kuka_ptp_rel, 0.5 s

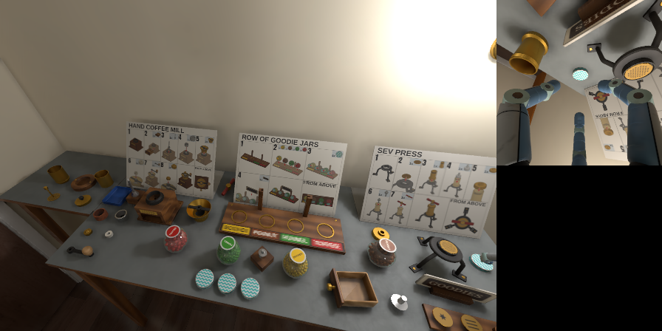R joints 43 26 105 21 14 -82, 442 -409 152, 38 -33 -86, 88 41 23, 66, tips 0 -41 146, 35 20 146, -36 21 146. Torso joints 286. Base. Camera 55 226 707, 76 15 -64, 19 -98 0

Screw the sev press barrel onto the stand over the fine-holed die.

PTP_REL {A1 7.75, A2 14.01, A3 -28.24, A4 -12.44, A5 38.28, A6 -13.69}
GRIP(65.7)
